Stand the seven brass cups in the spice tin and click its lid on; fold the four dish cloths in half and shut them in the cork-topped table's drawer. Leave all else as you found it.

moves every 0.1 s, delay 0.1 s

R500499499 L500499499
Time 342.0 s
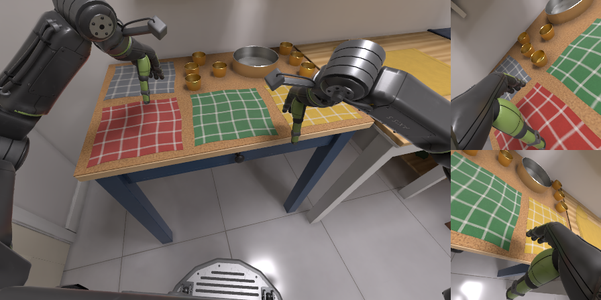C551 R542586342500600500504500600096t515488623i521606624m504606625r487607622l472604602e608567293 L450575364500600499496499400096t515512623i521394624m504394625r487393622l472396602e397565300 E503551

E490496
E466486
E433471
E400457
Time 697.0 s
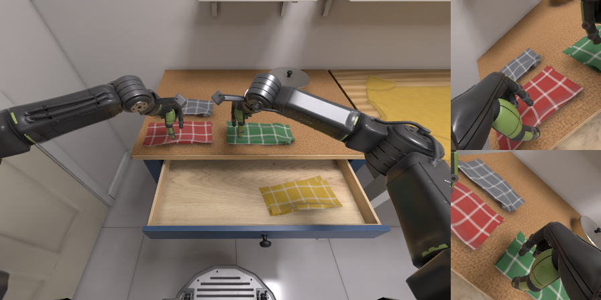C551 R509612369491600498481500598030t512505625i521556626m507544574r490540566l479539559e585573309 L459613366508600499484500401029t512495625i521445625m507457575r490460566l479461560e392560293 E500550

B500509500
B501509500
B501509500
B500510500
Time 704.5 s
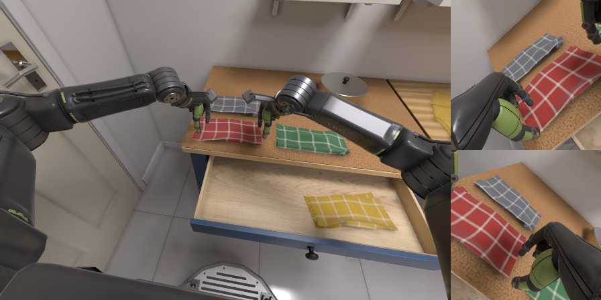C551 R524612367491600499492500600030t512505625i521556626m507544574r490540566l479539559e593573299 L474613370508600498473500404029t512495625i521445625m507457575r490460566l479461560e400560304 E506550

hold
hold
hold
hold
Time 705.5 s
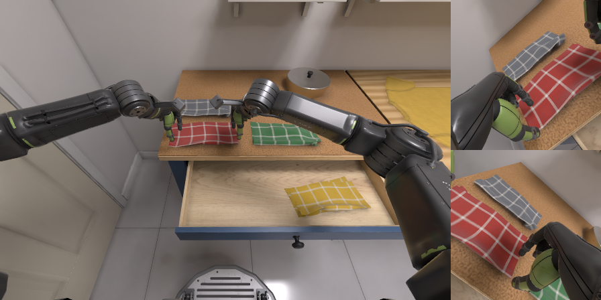C550 R508615368491600502484497599030t512505625i521556626m507544574r490540566l479539559e585575308 L457616364509600502486503401029t512495625i521445625m507457575r490460566l479461560e390562290 E500550

R497515496502501500500 L492514494503498499500
R498514498 L496514496
R500512499 L499512498
R501509499 L500511499
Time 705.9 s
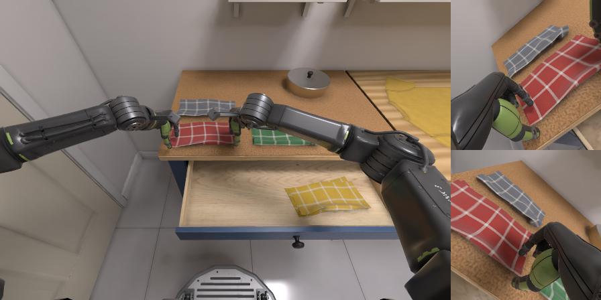C550 R506622367491600504485495599030t512505625i521556626m507544574r490540566l479539559e584578307 L454622363510599504488505401029t512495625i521445625m507457575r490460566l479461560e388565288 E500550

R501507499 L501508500
R501506499 L501507499
R501505499 L501506499
R501505500 L501506499
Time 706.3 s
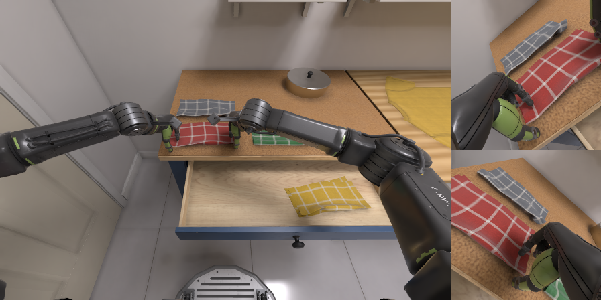C550 R506625367491600504485495599030t512505625i521556626m507544574r490540566l479539559e584580307 L454626363510599504488505401029t512495625i521445625m507457575r490460566l479461560e388567288 E500550

hold
R501500499
L500500499t501500499
hold
Lt501502498
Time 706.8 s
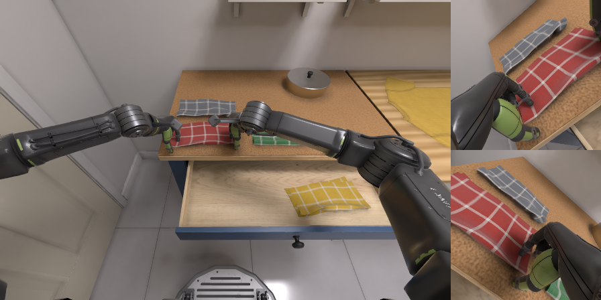C550 R507626367491600504485495599030t512505625i521556625m507544574r490540566l479539559e584580307 L454626363509599504488505401030t512495624i521445625m507457575r490460566l479461560e389568288 E500550

R500500499t500499499
Rt501499499 Lt501501500
Rt501498499 Lt501499501
Rt501499499 Lt500498502
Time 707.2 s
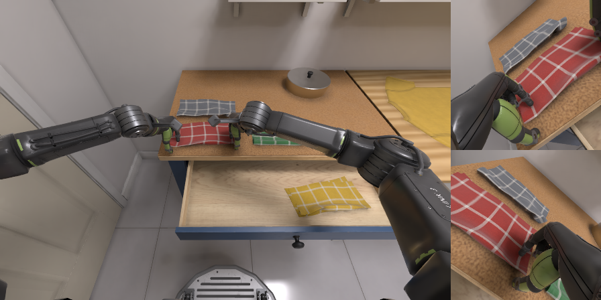C550 R507626367491600504485495599031t512504624i521556625m507544574r490540566l479539559e584580307 L454627363509599504488505401031t512497623i521445625m507457575r490460566l479461560e389568288 E500550

Lt500497502
Rt500501501 Lt500497502
hold
hold
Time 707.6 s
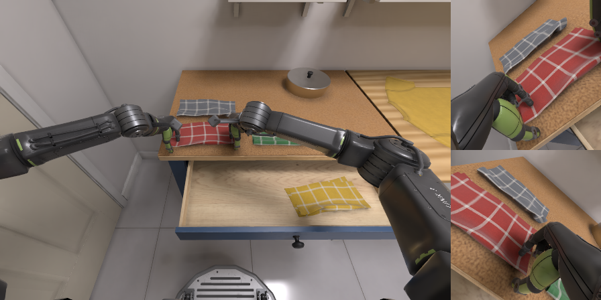C550 R507626367491600504485495599031t512504624i521556626m507544574r490540566l479539559e584580307 L454626363509599504488505401029t512495625i521445625m507457575r490460566l479461560e389568288 E500550

Rt499501501 Lt500499500
R500501500
hold
Rt500501499
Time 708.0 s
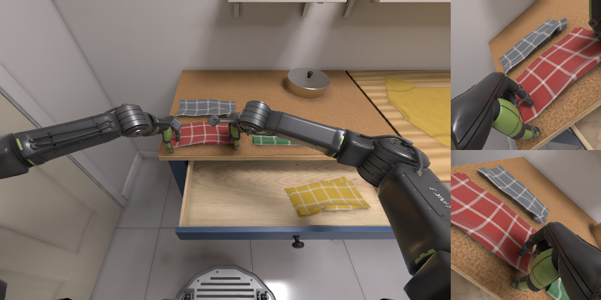C550 R506626368491600503485495599031t512504625i521556626m507544574r490540566l479539559e583580307 L454626363509599504488505401029t512495625i521445625m507457575r490460566l479461560e389568288 E500550

hold
Rt501499499
L500501499500500500500
R501501500499500500500 L501501500498500501500
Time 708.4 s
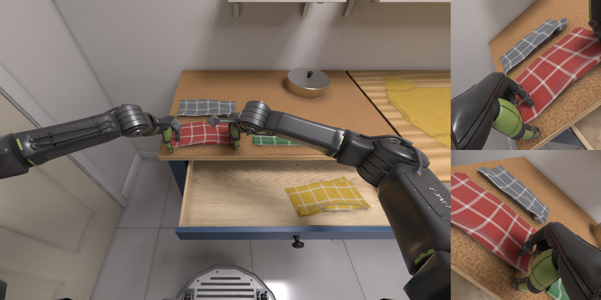C550 R506626368491600503485495599032t512503624i521556625m507544574r490540566l479539559e583580307 L454626363510599504488505401029t512494625i521445625m507457575r490460566l479461560e389568288 E500550

R501501500498500500500t501501500 L501501500497500501500
Rt501502501
R501501499t500501501
hold
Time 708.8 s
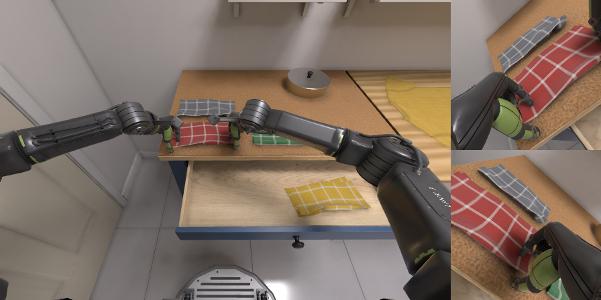C550 R506626368491600502485497599030t513505624i521555625m507544574r490540566l479539559e583580307 L454627363509600501488502401029t512494625i521445625m507457575r490460566l479461560e390567289 E500550

hold
Rt499500499 Lt501494499
Lt502493499
Rt499498499
Rt500499500 Lt501496500
Lt501497500
Lt501497499
Rt500501500 Lt501496499
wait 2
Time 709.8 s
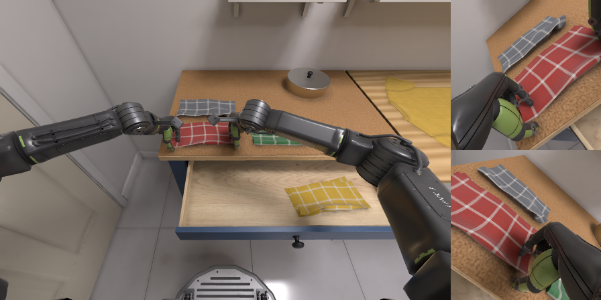C550 R506626368491600502485497599030t512505624i521555625m507544574r490540566l479539559e583580307 L454627363509600501488502401019t514485624i521445625m507457575r490460566l479461560e390567289 E500550

Lt500499500
hold
L500500500
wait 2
Lt500499499
Lt500498499
Rt502514500
Rt503526501
Rt502523501
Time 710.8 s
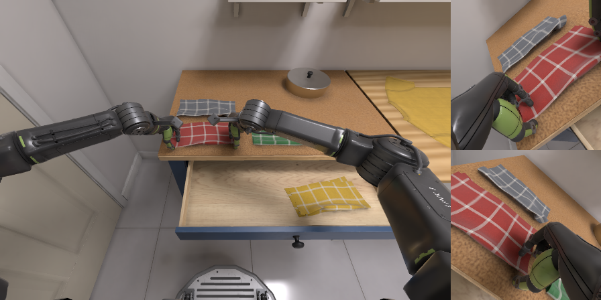C550 R506626368491600502485497599021t513514625i521556625m507544574r490540566l479539559e583580307 L454627363509600501488502401017t514483623i521445625m507457575r490460566l479461560e389567289 E500550

Rt501521501
Rt501524498
Rt502528495
Rt503533490
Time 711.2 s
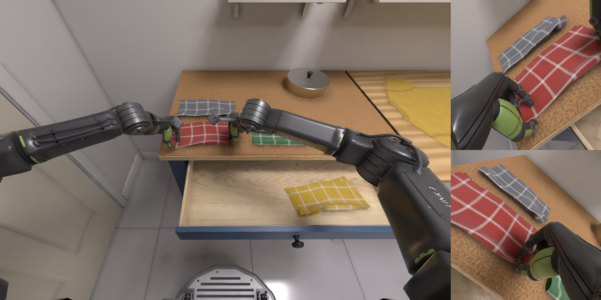C550 R506626368491600501484498599000t515537625i521556626m507544574r490540566l479539559e583580308 L454627364509600501488502401016t514483623i521445625m507457575r490460566l479461560e390567289 E500550

Rt503532487
Rt502512495
Rt502500499
Rt503494501
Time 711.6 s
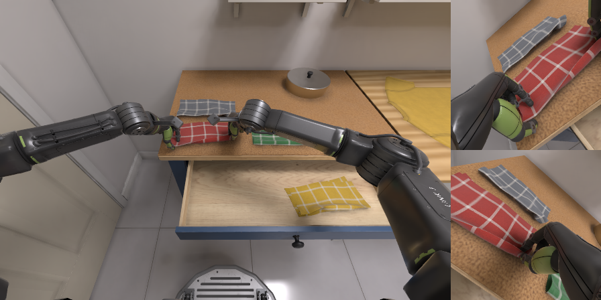C550 R506626368491600502484497599000t514548622i521560627m507544574r490540566l479539559e583580307 L454627364509600501488502401016t514483623i521445625m507457575r490460566l479461560e390567289 E500550

Rt502494502
hold
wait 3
L500500499
hold
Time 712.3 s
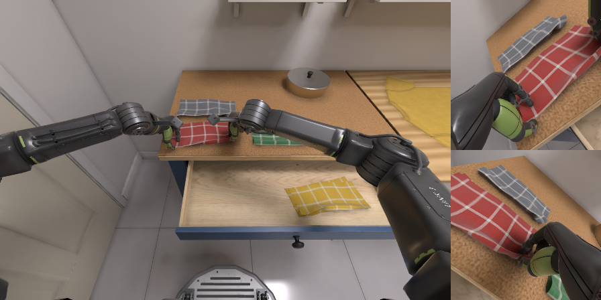C550 R506626368491600502484497599000t516542624i521558626m507544574r490540566l479539559e583580307 L454627363509600501488502401016t514483623i521445625m507457575r490460566l479461560e389567289 E500550

hold
Lt502484502
Lt501486503
Lt501484501
Lt501481499
Lt501477497
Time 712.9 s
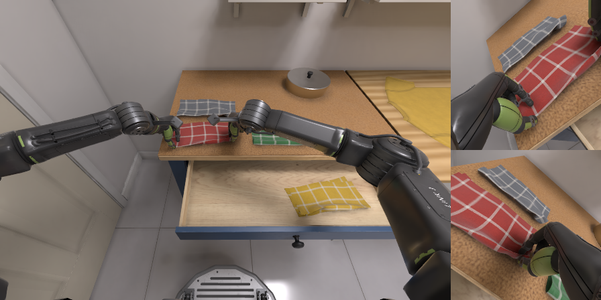C550 R506626368491600502484497599000t516541624i521558626m507544574r490540566l479539559e583580308 L454627363509600501488502401006t515472626i521445625m507457575r490460566l479461560e389567289 E500550

Lt501475494
Lt502471489
Lt502480491
Lt503500499
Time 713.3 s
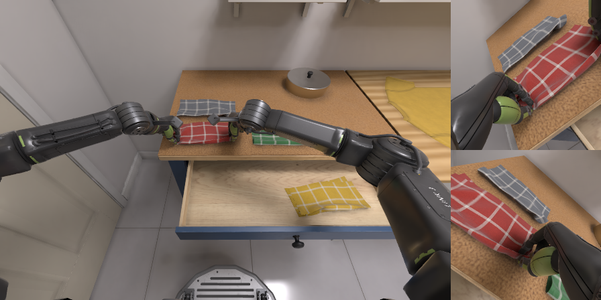C550 R506626368491600502484497599000t516541624i521558626m507544574r490540566l479539559e583580307 L454627363509600501488502401000t514452623i522444626m507457575r490460566l479461560e390567289 E500550

Lt503510503
Lt503511504
Lt502509503
hold
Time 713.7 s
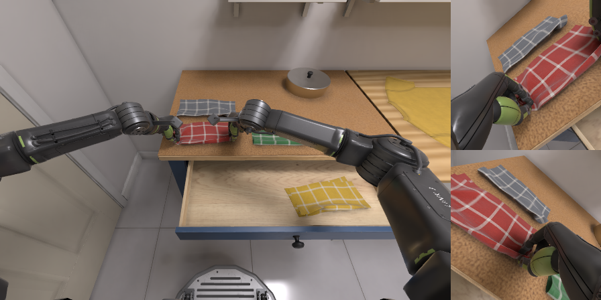C550 R506626368491600502484497599000t516541624i521557626m507544574r490540566l479539559e583580307 L454627364509600501488502401000t515456623i521444626m507457575r490460566l479461560e389567289 E500550

hold
hold
Rt499503501i497497500 Lt499497501i497502500
Rt499504500i496495499 Li495504500
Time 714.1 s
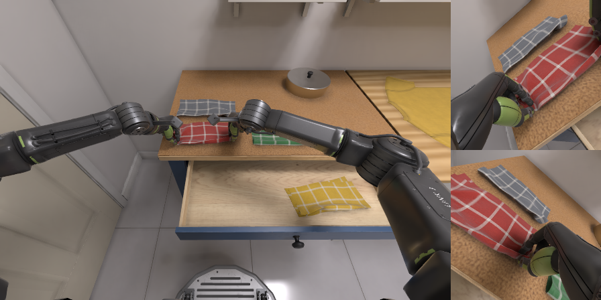C550 R506626368491600502484497599000t516542625i520557626m507544574r490540566l479539559e583580307 L454627364509600501488502401000t516458624i521444626m507457575r490460566l479461560e389567289 E500550

Rt499505500i496494500 Lt499496500
Rt500505499i498493499 Lt500495499i498506499
Rt502506498i500493498 Li500506498
Rt503514496i502487496m500500497r500500498l500500498 Li501507498
